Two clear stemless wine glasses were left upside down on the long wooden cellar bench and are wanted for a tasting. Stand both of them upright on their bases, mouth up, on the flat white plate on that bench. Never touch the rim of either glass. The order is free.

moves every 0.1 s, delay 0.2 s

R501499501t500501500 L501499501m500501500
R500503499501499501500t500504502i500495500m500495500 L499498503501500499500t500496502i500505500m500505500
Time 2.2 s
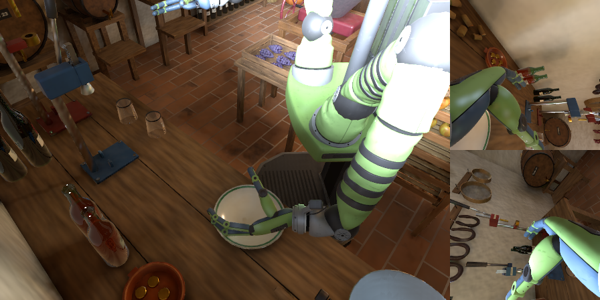C547 R452597495440490420423536553118t515472641i523610644m506610644e570541567 L499648351431493572569464563118t515527641i523390644m506390644e579560358

R498508497504498501500t500504502 L496497506502501498500
R495517492508496503500i500499500m499500500 L490496512505502495500m500504500
R491524488513494504500t500506502i500500501m500501500 L483494518508503491500t500496501m500501500
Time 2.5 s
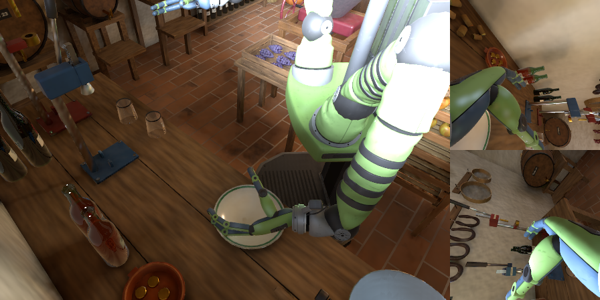C547 R451597495440490420423536553118t515474641i523609644m506610644e570541567 L499648351431493572569464563118t515527641i523391644m506391644e579560358

R489530485518492506500t500501500i500499500m500498500 L477494524511503487500t500499500
R488531485520490506500t500499500 L474493528512503485500
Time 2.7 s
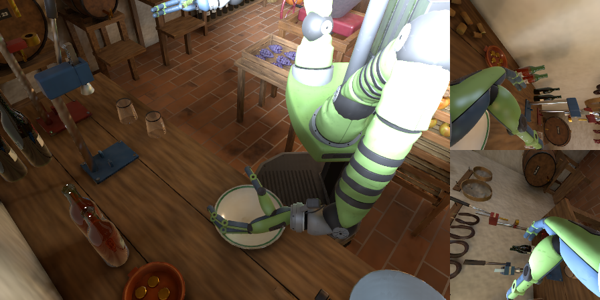C547 R451599494442492419422533553115t515477643i523606644m506606644e568542566 L498647352431492572569461561114t515523642i523394644m506394644e579559359

R489529485522490507500 L474494531512502484500t500502500
R489527485522490507500 L475494531511501484500
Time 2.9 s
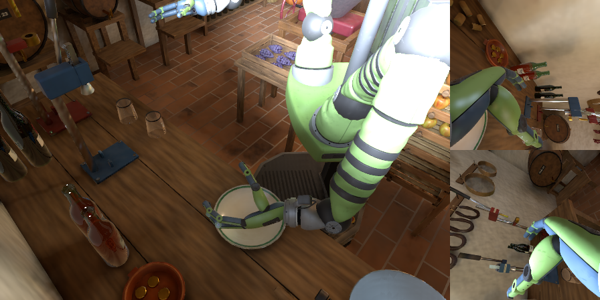C547 R450603492444496417420528553114t515479643i523607644m506608644e563542564 L495647355432492573568456559112t515522643i523395644m506395644e578557362

R490525485522490507500 L476496532511500483500
R490523486522489507500 L476497531511499482500
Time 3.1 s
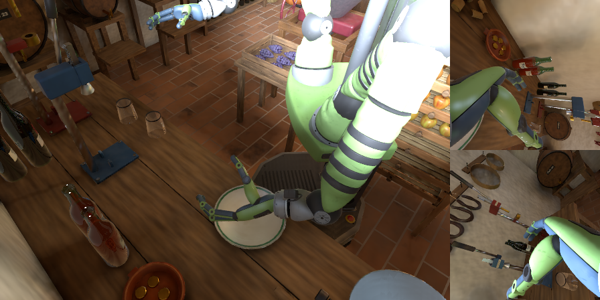C547 R447610488450507413415517550113t515477643i523605644m506605644e558544562 L489646360433493574563444553112t515522642i523395644m506395644e578555365

R491522487522489506500 L476499532510498482500
R491522487522489506500 L476500532509497482500
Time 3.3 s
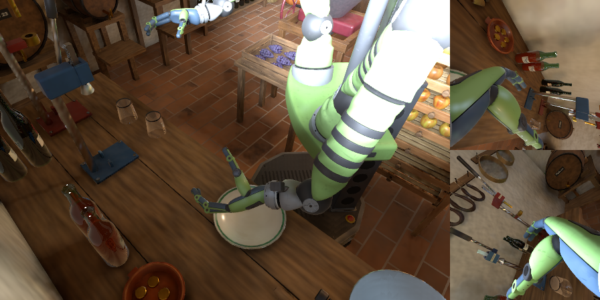C547 R445615486455516412412507547113t515477643i523605644m506605644e554545560 L485645365432495573558435549113t515523643i523395644m506395644e578553368

R492520486522490507500 L477501533508495482500
R492520486522490507500 L478501532508494482500
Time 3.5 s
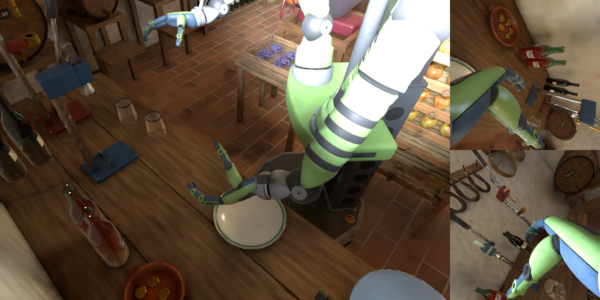C547 R444618484458523412410500543113t515477643i523605644m506605644e551546559 L482645369432496573552428545113t515523643i523395644m506395644e578551371

R492519486522490507500 L479502533507492482500
R492520487522490507500 L479503532507491483500
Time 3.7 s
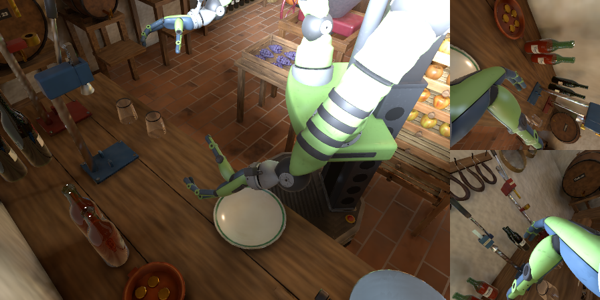C547 R443623481464535414407491535113t515477643i523605644m506605644e548547557 L477646376430501571541419542113t515523643i523395644m506395644e578549373

R492520486522490507500 L479503533506490484500
R492520486522489507500 L480504533505488484500
